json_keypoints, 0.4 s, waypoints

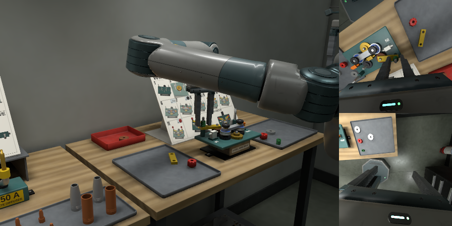R 433 -349 321, 0 0 -100, 0 -100 0, 128. L 543 233 116, 0 0 -100, 14 99 0, 34. Base. Camera -433 881 499, 85 -44 -29, -46 -89 1
{"right": {"points": [433.5, -349.3, 440.9, 433.3, -275.3, 321.0, 433.3, -423.3, 320.9]}, "left": {"points": [543.6, 232.5, 236.4, 546.9, 259.6, 116.5, 539.1, 205.8, 116.4]}, "base": [0.0, 0.0, 0.000]}

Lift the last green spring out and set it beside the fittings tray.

{"right": {"points": [433.5, -349.5, 440.8, 433.2, -275.5, 320.8, 433.4, -423.5, 320.8]}, "left": {"points": [543.3, 232.9, 235.7, 544.5, 243.2, 115.7, 541.6, 222.9, 115.6]}, "base": [0.0, -0.1, 0.000]}
